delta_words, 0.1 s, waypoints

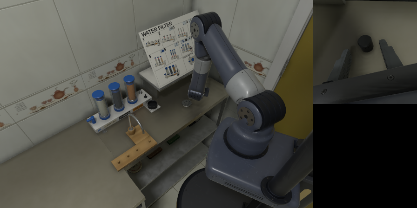R 240 800 920, 29 55 78, 94 0 -35, 52. Base. Camera 1614, -2 71 71, 100 3 0

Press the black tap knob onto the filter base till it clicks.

R right 11 down 16 away 26 ccw 1 B500500500
